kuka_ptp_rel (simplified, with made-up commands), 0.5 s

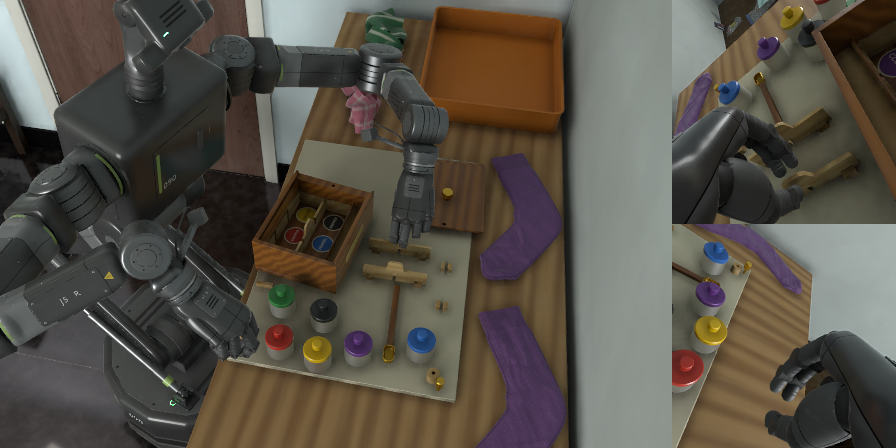R joints 121 75 -89 133 79 -78 52, 431 -258 163, 1 0 -100, 99 15 1, 16, tips 15 31 124, 23 62 125, 6 62 126, -10 41 66, -21 39 59. L joints 81 49 -61 102 94 -71 -22, 515 154 71, 0 0 -100, -35 94 0, 15, tips 15 -33 125, 23 -63 125, 7 -61 125, -10 -40 66, -22 -39 60. Torso joints 168. Camera 867 -646 1074, -35 56 -75, 85 53 0

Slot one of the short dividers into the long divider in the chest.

L: PTP_REL {A1 -0.71, A2 0.10, A3 -0.17, A4 0.11, A5 -0.41, A6 0.61, A7 -0.25}
L: GRIP(0.0)
L: SET_thumb({thumb_x 0.2, thumb_y -8.1, thumb_z 0.1})
L: SET_index({index_x 0.1, index_y 6.3, index_z 0.1})
L: SET_middle({middle_x 0.0, middle_y 8.2, middle_z 0.2})
